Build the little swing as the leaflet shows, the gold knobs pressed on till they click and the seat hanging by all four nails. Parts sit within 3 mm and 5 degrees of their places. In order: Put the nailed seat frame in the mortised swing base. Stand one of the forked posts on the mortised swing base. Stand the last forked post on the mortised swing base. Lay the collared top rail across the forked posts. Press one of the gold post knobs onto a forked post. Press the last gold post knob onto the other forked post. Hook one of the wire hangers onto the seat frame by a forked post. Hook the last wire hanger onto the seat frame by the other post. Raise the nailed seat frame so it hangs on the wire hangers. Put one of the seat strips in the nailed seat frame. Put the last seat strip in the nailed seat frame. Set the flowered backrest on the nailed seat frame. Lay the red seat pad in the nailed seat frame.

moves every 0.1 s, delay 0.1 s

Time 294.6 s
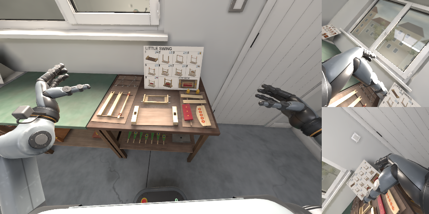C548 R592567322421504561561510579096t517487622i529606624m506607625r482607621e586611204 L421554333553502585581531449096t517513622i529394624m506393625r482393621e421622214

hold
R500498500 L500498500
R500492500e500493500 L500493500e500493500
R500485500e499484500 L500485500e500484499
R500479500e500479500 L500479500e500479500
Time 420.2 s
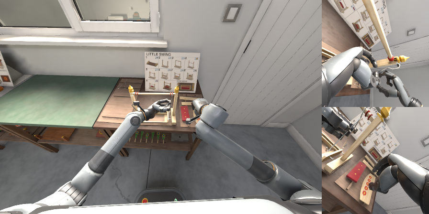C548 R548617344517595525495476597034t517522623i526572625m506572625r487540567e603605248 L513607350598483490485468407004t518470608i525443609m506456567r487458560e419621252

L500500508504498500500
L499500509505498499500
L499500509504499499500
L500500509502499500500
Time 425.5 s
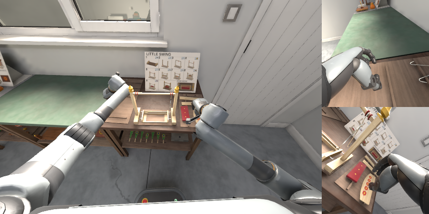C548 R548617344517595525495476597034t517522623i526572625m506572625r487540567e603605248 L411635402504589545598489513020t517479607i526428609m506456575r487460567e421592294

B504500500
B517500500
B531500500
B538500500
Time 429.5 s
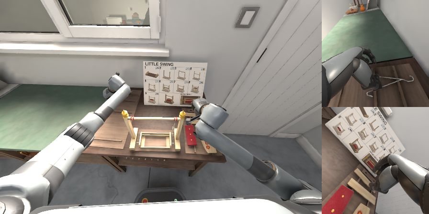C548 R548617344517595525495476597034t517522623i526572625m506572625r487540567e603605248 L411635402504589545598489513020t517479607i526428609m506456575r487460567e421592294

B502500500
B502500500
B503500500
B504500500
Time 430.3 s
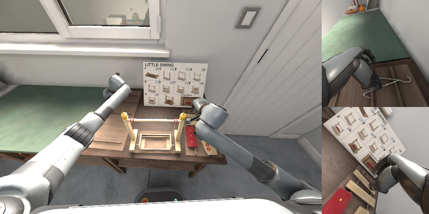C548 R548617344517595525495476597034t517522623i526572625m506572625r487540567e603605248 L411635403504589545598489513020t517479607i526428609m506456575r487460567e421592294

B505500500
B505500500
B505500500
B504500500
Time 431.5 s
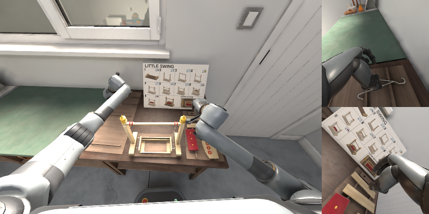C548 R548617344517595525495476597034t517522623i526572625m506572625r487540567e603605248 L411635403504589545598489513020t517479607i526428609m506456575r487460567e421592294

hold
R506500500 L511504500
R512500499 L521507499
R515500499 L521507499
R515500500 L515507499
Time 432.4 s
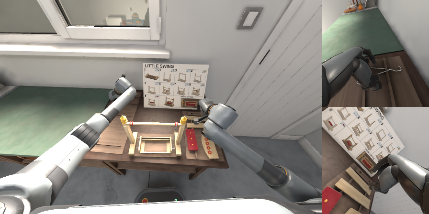C548 R556617344517595525495476597034t517522623i526572625m506572625r487540567e607602242 L419639402504589545598489513020t517479607i526428609m506456575r487460567e426594294

R501500500
hold
hold
hold
L500503503
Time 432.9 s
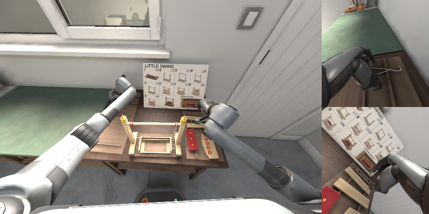C548 R557617343517595525495476597034t517522623i526572625m506572625r487540567e607602242 L419639402504589545598489513020t517479607i526428609m506456575r487460567e426594294

L500507506499500501500
L501508506
L500507503
L500506500
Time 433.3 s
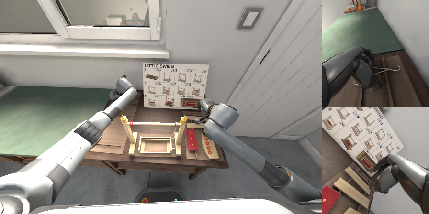C548 R556617343517595525495476597034t517522623i526572625m506572625r487540567e607602242 L419642404503590544599490513020t517479607i526428609m506456575r487460567e429592296

L500504500
L500503500
hold
hold
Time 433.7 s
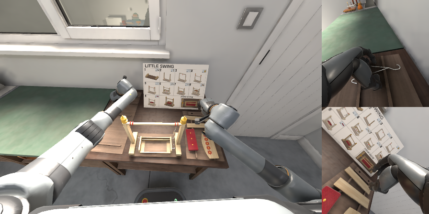C548 R556617344517595525495476597034t517522623i526572625m506572625r487540567e606602242 L419643404503590544599490513020t517479607i526428609m506456575r487460567e430592297

L500502500t500497500i500503500
L500503500t500495500i499505500
Li499505500
Li499505500
Li499505500
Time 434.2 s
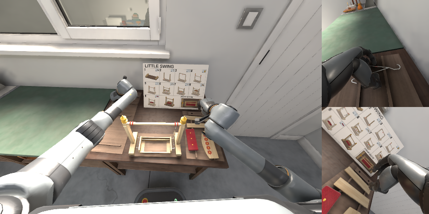C548 R556617344517595525495476597034t517522623i526572625m506572625r487540567e606602242 L419643405503590544599490513014t517475607i526433609m506456575r487460566e430592297

Lt500498500i499505500
Lt500497500i499505500
L500503500t500497500i499505500
Lt500496500i499505500
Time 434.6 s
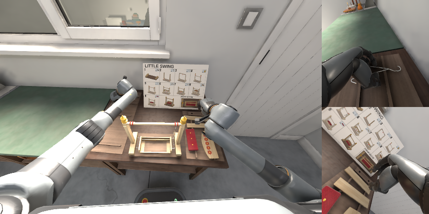C548 R556617344517595525495476597034t517522623i526572625m506572625r487540567e606602242 L419643405503590544599490513008t517472607i525440609m506456575r487460566e430592297

Lt500501500i500501499
Lt500499499i500502498m500500499r500500499
Lt501497499i500503498m500500497r500500497
hold
L500502500i500503499m500500497r500500497
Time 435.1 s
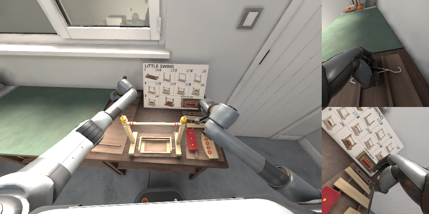C548 R556617344517595525495476597034t517522623i526572625m506572625r487540567e606602242 L419643405503590544599490513006t517471607i525442608m506456572r487460564e430592297

L499501500500500500500m500500497r500500497
Li500504499m500500497
L500501500r500499498
Lt501496498i500504498m500500498
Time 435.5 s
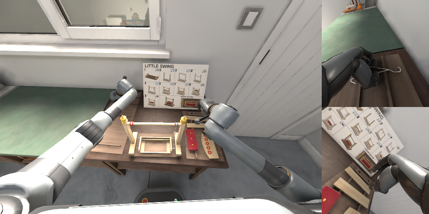C548 R556616344517595525495476597034t517522623i526572625m506572625r487540567e607602242 L419643405503590544599490513005t517471608i525442609m506456568r487459561e430592297

hold
Lt501495498i500505498m500500497r500499498
hold
Lt501494497i500506497m500500497r500499497
L500499500m500499498
L500497500m500499498r500499498
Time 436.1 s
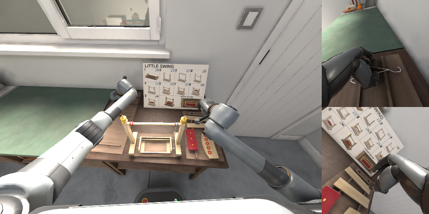C548 R556617344517595525495476597034t517522623i526572625m506572625r487540567e607602242 L419643405503590544599490513005t517471608i525442609m506456565r487458558e430592297

L499494500t501495498
L499491500t501497499i500503499
L499489500t500498499m500500501r500501501
L498487500m500501502r500501502
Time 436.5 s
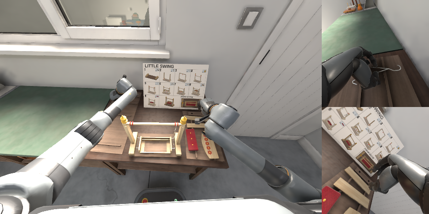C548 R556617343517595525495476597034t517522623i526572625m506572625r487540567e607602242 L419640404503590544599490513005t517470607i525442609m506455564r486457557e429592297

L491485500
L482485500m500500502
L478488500
L479491500
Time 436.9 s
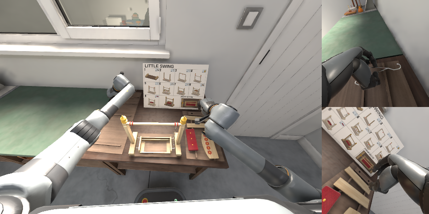C548 R556617343517595525495476597034t517522623i526572625m506572625r487540567e607602242 L413634404503590544599490513005t517470607i525442609m506456566r487458558e424590296

L487495500
hold
L500500500
hold
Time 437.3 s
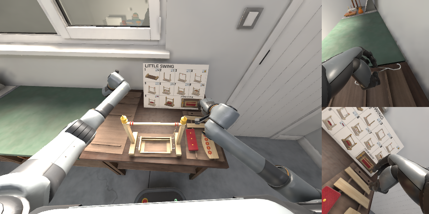C548 R557617343517595525495476597034t517522623i526572625m506572625r487540567e607602242 L409632405503590544599490513005t517470607i525442609m506455566r487458559e423590296

B499500500
B492500500
B479500500
B464500500
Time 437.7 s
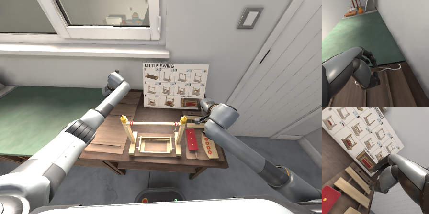C549 R557617343517595524495476597034t517522623i526572625m506572625r487540567e607602239 L409633404503590544599490513005t517470607i525442609m506455566r487458559e423590293

B452500500
B445500500
R500499498 B443500500
B444500500
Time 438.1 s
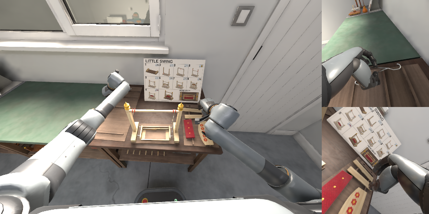C548 R556616344517595525495476597034t517522623i526572625m506572625r487540567e607602240 L409632405503590544599490513005t517470607i525442609m506455566r487458559e423590294

B449500500
B460500500
B473500500
B488500500
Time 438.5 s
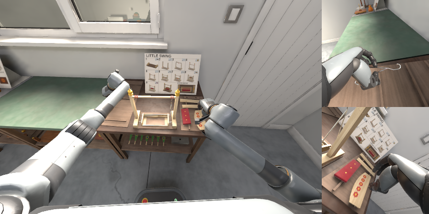C548 R556616344517595525495475597034t517522623i526572625m506572625r487540567e607602242 L409632405503589545599490513005t517470607i525442609m506455566r487458559e423590296

hold
hold
hold
hold
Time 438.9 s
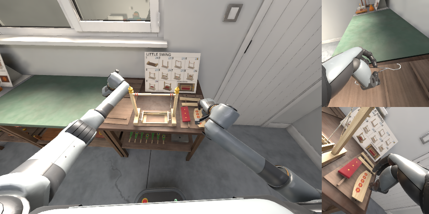C549 R557617343517595525495476597034t517522623i526572625m506572625r487540567e607602241 L409633404503590544599490513005t517470607i525442609m506455566r487458559e423590295

hold
hold
hold
R500498500 L500498500
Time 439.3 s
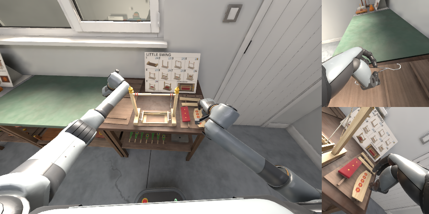C548 R556617343517595525495476597034t517522623i526572625m506572625r487540567e607602242 L409632405503590544599490513005t517470607i525442609m506455566r487458559e423590296

R500492499e500492500 L500491499e500492500
R500484500e500483500 L500483500e500483500
R500477500e500479501 L500477500e500478500
R500474499e500479502 L500475499e499479500
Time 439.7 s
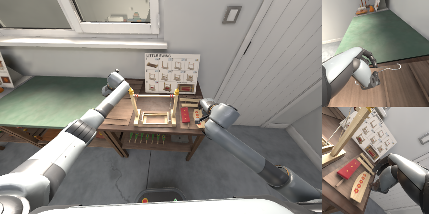C548 R556616344517595525495476597034t517522623i526572625m506572625r487540567e607600242 L409632405503590544599490513005t517470607i525442609m506455566r487458559e423589296

R500476500e500479501 L500477500e499480500
R500479500e500479501 L500479500e500479500
R500481500e500480499 L500481500e500480500
R500486500e499481497 L500486500e501481500
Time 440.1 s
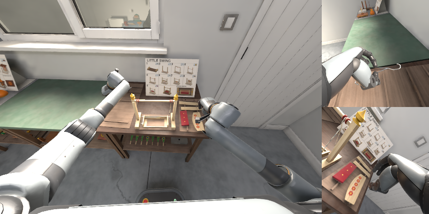C548 R557615343517595525495476597034t517522623i526572625m506572625r487540567e607600243 L409631405503590544599490513005t517470607i525442609m506455566r487458559e422589296

Re499489498
L500499500
hold
hold
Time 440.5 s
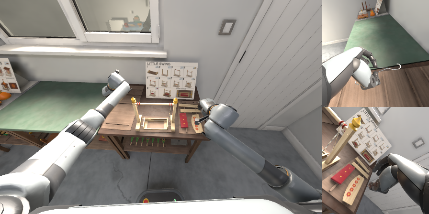C548 R557617344517595525495476597034t517522623i526572625m506572625r487540567e607602242 L409632405503590544599490513005t517470607i525442609m506455566r487458559e423590296

hold
hold
Rt500495501i501506501m500495497
Rt500485502i502517502m500482485
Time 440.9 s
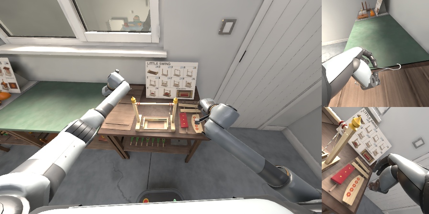C548 R556617344517595525495476597034t517521623i526572625m506572625r487540567e607602242 L409632405503590544599490513005t517470607i525442609m506455566r487458559e423590296

Rt500474500i502526500m500473466
Rt500472498i502523499m500481463
Rt500480497i501516497m500491469
Rm500497486
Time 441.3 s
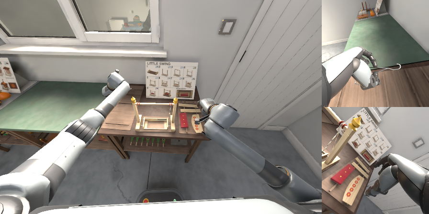C548 R556617344517595525495476597063t516493623i528600625m506545587r487540567e607602242 L409632405503590544599490513005t517470607i525442609m506455566r487458559e423590296

Rm500498493
Rm500500496
R499500499500500501500t500503501i499493501 L501500498501501499500
R496503498499500506500t501508501i499487501 L504499489503504497500
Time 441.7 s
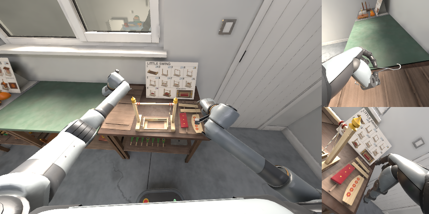C548 R556617343517595525495476597070t516487622i529605624m506543575r487540567e606602242 L409632405503590544599490513005t517470607i525442609m506455566r487458559e422591295

R492506496497501512500t500511502i498485499 L508498479505507494500
R487508493495501518500t500511500i499488493 L513497468507511490500t501498499r500500501
R483510490495501523500t500511496i499488486 L516496460509514487500t502497498i500503498m500500499r500501500
R480512488494502527500t500511490i499489486 L519496454511516486500i500504498m500500498r500500499
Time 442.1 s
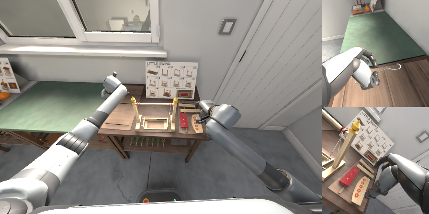C548 R551620341497598520500480598047t517500624i527585620m506544575r487540567e603606236 L414632394520584550598478499005t517470607i525442609m506455566r487458559e410603278

R478513487493502529500t500512485i500496493 L523496450512518484500t501496498i500505497r500499498e474526433
R475513484493502530500t500511488i500496497 L525497450512519483500t501498499i500504498e478519431
R470513481493501530500t500501502r500500499 L527497452513519483500m500500501r500500501e485514433
R463514480493501530500t500506503i499489497m500500497r500500497 L529498454513519483500m500501502r500501502
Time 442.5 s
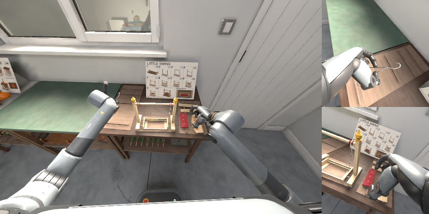C548 R539626335455589511509492599028t517516609i527576609m506544575r487540567e596611225 L425630373551567554586459469005t518470607i525442609m506455565r486457557e401613249

R457515482493502530500t500501498i500499500m500500501r500499500 L530499456513520483500t500498499m500501503r500501502
R452516487493502530500t501506496i500496499m500500499r500500499 L532501460513520483500t500496499i500505499r500501502
R448516493493502530500t500495497i500505501m500500502r500500502 L535501463513519483500
R447515499493502530500t500499498 L539502466513519482500e491489464
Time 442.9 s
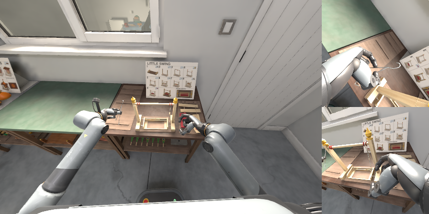C548 R518631328420560505511507599022t518519610i526571608m506544574r487540565e583618218 L440629354579541545561450438004t517470607i525443610m506456568r487459560e399613226

R450515504493501530500t500499498m500500501 L541502470513520482500
R455513506493501529500 L545503474513520483500t502495498i500505497m500500499r500500499
R462510507493501526500 L549503478513519483500
R472508505495501521500 L549504482512518483500t501494498i499506496m500499498r500499498e488492516
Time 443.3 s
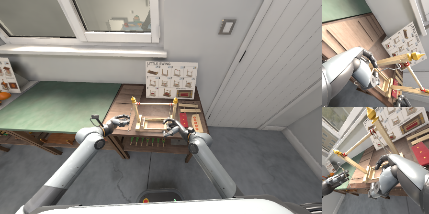C548 R497636330402520502507522597026t518517608i527575609m506544575r487540567e574622221 L459629340596512524527453416004t517470607i525443610m506456567r487459560e392607221

R481505503496501515500 L545504487511516485500e508509516
R486502501498501508500 L538501492509514488500
R489500500499500504500 L530500495507511491500t502493497i500507496m500500498r500499498
R493501500 L521500497505507494500
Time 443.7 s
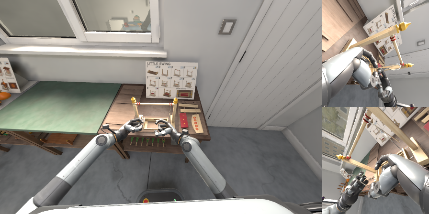C548 R488637331400501503503528596026t518517608i527575609m506544575r487540567e571623224 L477630334599490502498463407004t516470608i525443609m506455566r487458558e398613226

R497500500 L515501498504505496500t502494498i500506497
L508501500502503498500t502496499i500504498
L503500500t502497499i500503498m500500501r500501501
Lr500501502
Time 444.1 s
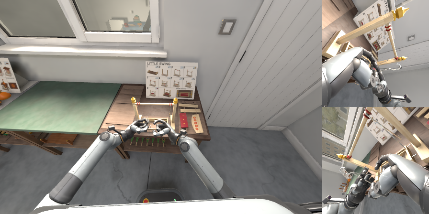C548 R487637331400500503503528596026t518517608i527575609m506544575r487540567e571623224 L482630333599485495491467406004t517470608i525443610m506455564r486457557e402616227

R500500500 L500500500m500500502
hold
hold
R496500500499500501500
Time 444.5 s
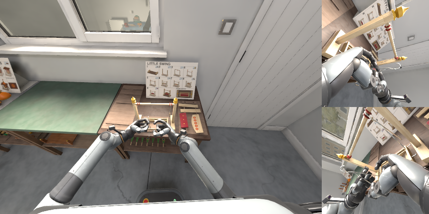C548 R487637331400500503503528596026t518517608i527575609m506544575r487540567e571623224 L482630333599485495491467406004t517470608i525443609m506455566r487458559e402616227

R492500499498500501500
R491500499497500501500
R491501499
R492500499
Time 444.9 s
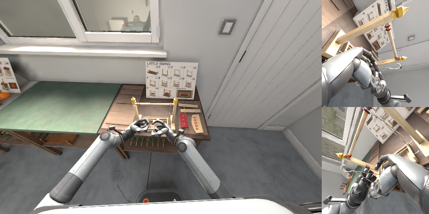C548 R483637331400499503502531595026t518517608i527575609m506544575r487540567e567624224 L482630333599485495491467406004t517470608i525443609m506455566r487458559e402616227

R494500500
R495500500
R496500500
R497500500
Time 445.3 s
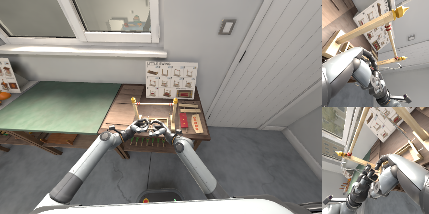C548 R481637331400499503502531595026t518517608i527575609m506544575r487540567e565625224 L482630333599485495491467406005t517470608i525443609m506455566r487458559e402616227

hold
hold
hold
R500499500499500500500t500505500i500495500
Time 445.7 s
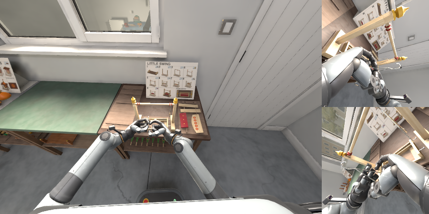C548 R481637331400499503502531595026t518517608i527575609m506544575r487540567e565625224 L482630333599485495491467406004t517470608i525443609m506455566r487458559e402616227

R499499500498500500500
Ri500495500
Rt500502500i500495500
Rt500502500i500495500 Lt500496498i500503499m500500501r500500501
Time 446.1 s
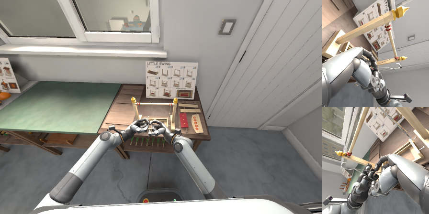C548 R480637331400499503502533594018t518522608i526569609m506544575r487540567e564625224 L482630333599485495491467406004t517470608i525443609m506455566r487458559e402616227

Rt500502500i500495500
Rt499503500i500501500
Rt499503500
Rt500504500
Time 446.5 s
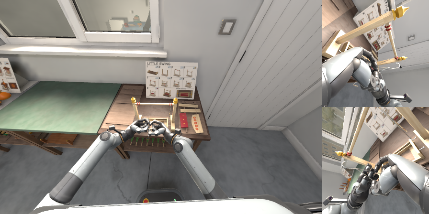C548 R480637331400499503502533594014t517525608i526568609m506544575r487540567e564625224 L482630333599485495491467406004t516470607i525443610m506455567r487458559e402616227

Rt500504500
Rt500502500
Rt501500499i500497499m500500499r500500499
Rt501502498i500494498m500500497r500500497
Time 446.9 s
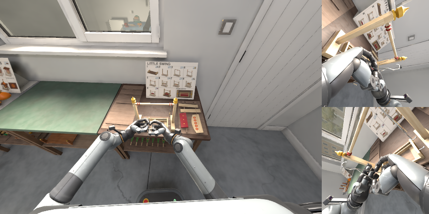C548 R480637331400499503502533594012t517527608i526568609m506544575r487540567e564625224 L482630333599485495491467406004t516470607i525443610m506455567r487458559e402616227

Rt501504498i500493498
Rt501505498m500500497r500500497
Rt501507498m500500497r500500497
Rt501506498m500500497r500500497
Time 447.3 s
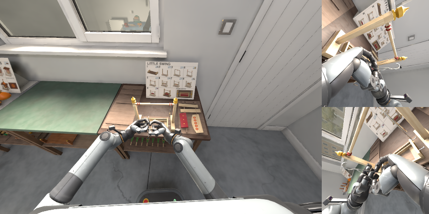C548 R480637331400499503502533594012t517527608i526566608m506544571r487540563e564625224 L482630333599485495491467406004t516470607i525443610m506455567r487458559e402616227

Rt500504498i500498499m500500497r500500497
Rm500500497r500501498
hold
Ri500496499
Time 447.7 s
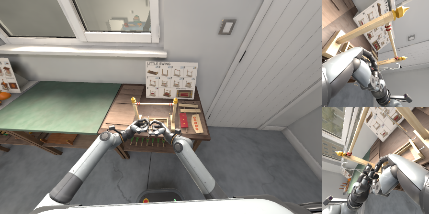C548 R480637331400499503502533594012t517527608i526567608m506544567r487541560e564625224 L482630333599485496491467406004t516470607i525443610m506455567r487458559e402616227

Rt501505498r500501499 Lt501498499
Rt501506498i500495499m500501499 Lt500499500i500501500
Rm500501498r500501498 L500500500t500501500i500499500
Lt500502500i500498500
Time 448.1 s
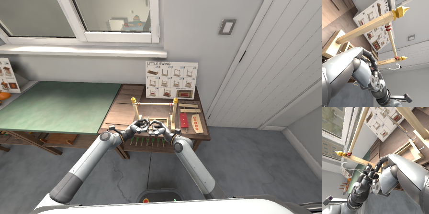C548 R480637331400499503502533594011t517527607i526566608m506545566r487542559e564625224 L482630333599485496491467406004t516470608i525443609m506455567r487458559e402616227

Rt502507497i500494498m500500498r500501498 Li500497500
Lt500503500i500497500
Rt501503499i500497499 L499500500t500506501i500493500m500500501r500500501
Rm500500502r500499502 L491501500t501508501i501489499m500501504r500501504
